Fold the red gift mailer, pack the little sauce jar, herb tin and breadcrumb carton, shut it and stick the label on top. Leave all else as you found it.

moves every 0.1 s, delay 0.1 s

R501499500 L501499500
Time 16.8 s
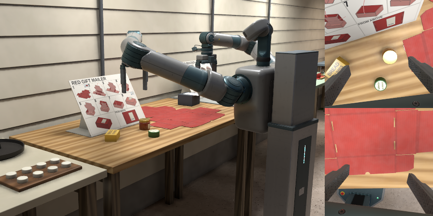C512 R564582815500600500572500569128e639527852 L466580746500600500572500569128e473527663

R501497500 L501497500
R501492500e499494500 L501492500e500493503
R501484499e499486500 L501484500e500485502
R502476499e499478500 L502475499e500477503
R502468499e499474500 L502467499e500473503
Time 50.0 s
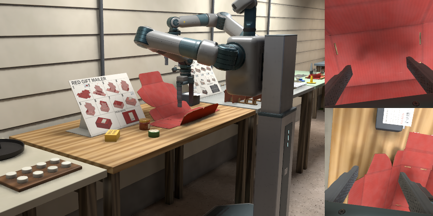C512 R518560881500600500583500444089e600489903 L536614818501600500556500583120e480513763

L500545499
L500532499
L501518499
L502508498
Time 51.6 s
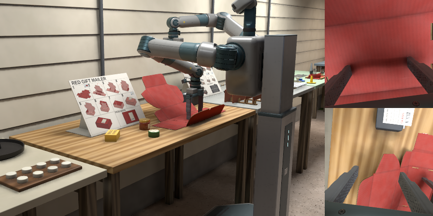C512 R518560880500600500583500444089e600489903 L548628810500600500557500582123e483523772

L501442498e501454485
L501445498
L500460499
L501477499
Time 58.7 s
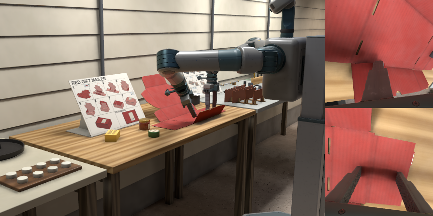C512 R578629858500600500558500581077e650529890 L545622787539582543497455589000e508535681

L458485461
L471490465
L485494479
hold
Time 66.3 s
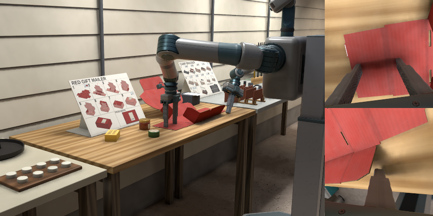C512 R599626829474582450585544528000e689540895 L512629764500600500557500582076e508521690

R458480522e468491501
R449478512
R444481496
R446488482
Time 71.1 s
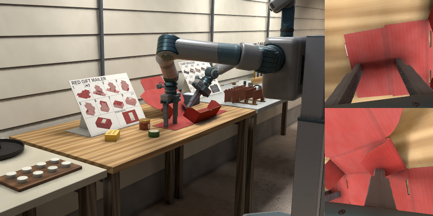C512 R542620838444576468565564541000e653538891 L512629764500600500558500582076e508521690

R524489531
R521492530
R514494522
R508496512
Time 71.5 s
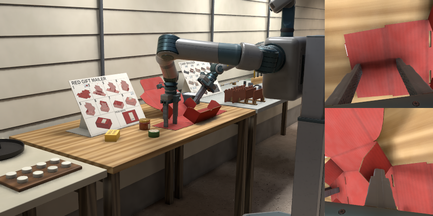C512 R549615846444576468565564541000e665536894 L512629764500600500558500582076e508521690

hold
hold
hold
hold
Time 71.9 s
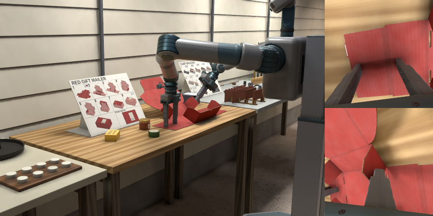C512 R552614851444576468564565541000e668536894 L512629764500600500558500582076e508521690

hold
R499500499
R498500498
hold
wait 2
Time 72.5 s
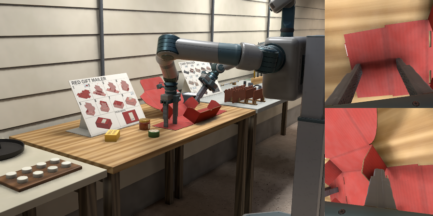C512 R552614851444576468565564541000e667536894 L512629764500600500558500582076e508521690

hold
R515501515502499498510e511497501 L497493495501500499500e500505501
R530503529505496495529e522495502 L493482490502500498500e501493481
R545508533510491488500e519488502 L487479482504501497500e502493482
R552511525516485481524 L484482476506501497500e503496459
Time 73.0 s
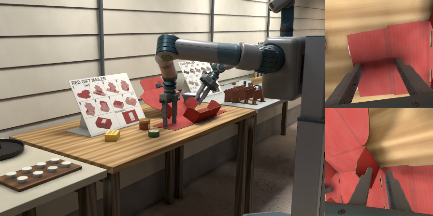C512 R556615856447579469566561544029e670535895 L510627763501600501558499582076e508520688

R554515516520481476500 L487491479505501497500
R554517512523479473523
R553518511524479472500
R551519511523480473500 L500502499
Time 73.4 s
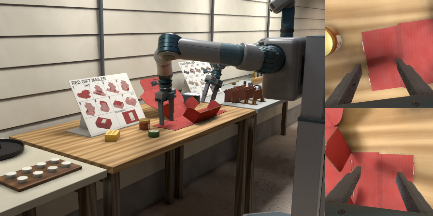C512 R573620862473594480566533567077e671530895 L507624757504600506558493581076e509519677

R538524508517485480500e467490494 L502511501
R521527502 L503520502
R507523497 L504520504
R499515494 L505514506
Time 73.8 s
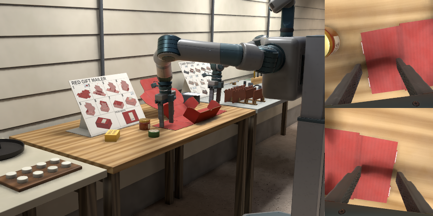C512 R584627864494600494559508580077e662525893 L507627757505600506558493581076e509521677

R494506491501500499500 L507505509
R492503488 L509503511
R492502488 L509502510
R494500491 L506500507
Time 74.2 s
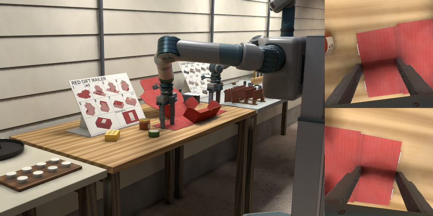C512 R583630863498600497558504581078e657526892 L508630759503600504558495581078e508522681

R496493493 L505494505
R496486493 L505486505
R495477491 L507477507
R493470489 L509471509
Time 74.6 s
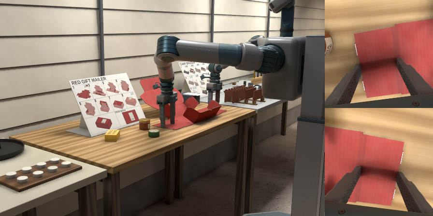C512 R583628862498600497559503581079e656526892 L508628760503600504558495581079e508521682

R491468485 L512469513
R488470482 L514470516
R485472479e488486495 L516472520
R485478479e487488495 L516477520e502488512
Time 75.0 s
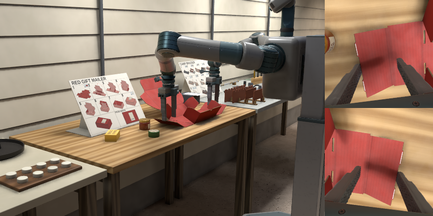C512 R581618859498600498559503581079e656521891 L511618762503600503558496581079e509517682

R495495492 L506495507
R507516508 L494515490
R516533520 L485533479
R517540522 L484540477
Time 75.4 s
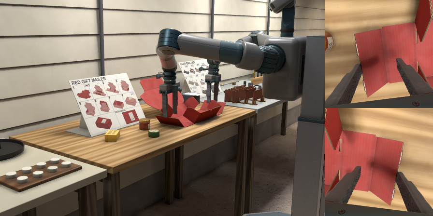C512 R580617859498600498559503581078e654518890 L511617763503600504558495581077e509514684

R513535515 L489535483
R508526508 L495526490
R500514498 L503514500e498508508
R494505489501500500500 L508505509500500501500e499499517
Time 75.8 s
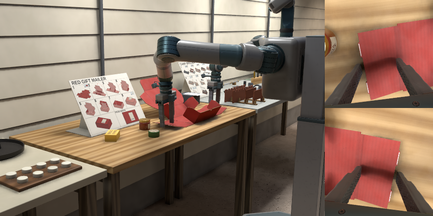C512 R584628864497600496558505581077e660526893 L508628758505600505558493581076e508522678

R490492485e479493495 L511493513499500502500e500492519
R490482485502500499500 L511482513
R489472484 L512472514499500501500
R487468481501500500491 L515468518500501501492
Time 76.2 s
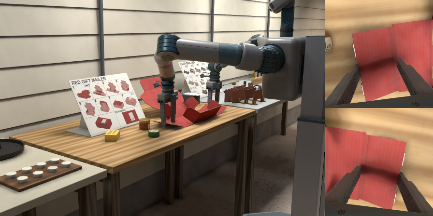C512 R582626861498600498559503581079e656524892 L510626761502600503558496581078e508520682

R485471478500500500500 L517472521499501500500
R483477476500500500490 L518476523500500500485
R484483478500500499500 L516482521499500500500
R487488481501500499487 L514488518500500501486
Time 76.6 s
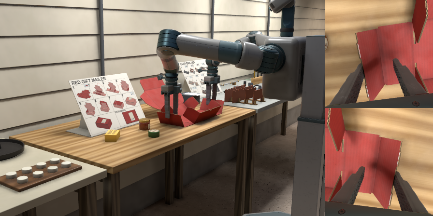C512 R577617854499600499559501581062e650519889 L514617767501600502559498581062e509515688

R493497488 L509497511499500501500
R499506496501500499481 L503506502499500501482
R504511503 L498511495
R507511507501500500483 L496511492500500500483e499505499
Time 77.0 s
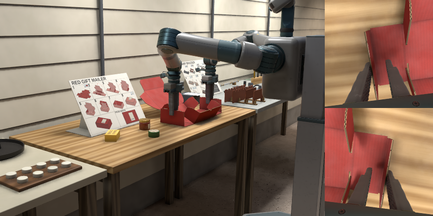C512 R575616851500600501559499581031e645518887 L516616771500600501559499581031e509513693

R507507508 L495507491500500500500e499504495
R506503506500500501486 L496503492500500500486e500500497
R504500504 Le500501498
L500500499
